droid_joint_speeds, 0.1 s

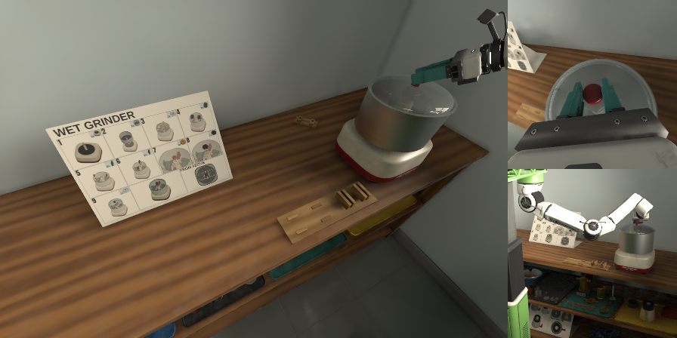R joints 98 65 -48 76 91 -81 135, 673 -587 1120, 81 14 -57, 18 -98 0, 35. Torso joints 483. Base. Camera 503 146 1402, 51 -41 -75, -63 -78 0

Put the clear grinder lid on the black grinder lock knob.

[-0.01, 0.00, 0.01, -0.02, 0.01, 0.00, -0.01, 0.41, 0.000, 0.000, 0.000, 0.00]
